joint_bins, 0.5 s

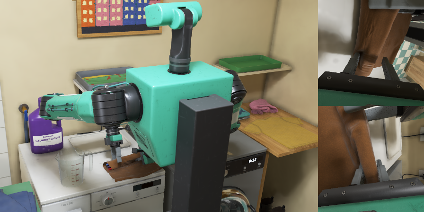R joints 38 34 -94 113 -19 -73 7, 491 -70 35, 81 13 -58, 58 0 81, 28. L joints 72 16 -106 80 98 -78 -29, 488 40 41, -42 2 -91, -91 2 42, 56. Torso joints 801. Base. Camera -1005 691 991, 80 -47 -38, -49 -87 5

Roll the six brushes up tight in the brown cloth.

128 128 128 128 128 128 128 60 129 128 129 128 128 127 128 130 128 128 128 128
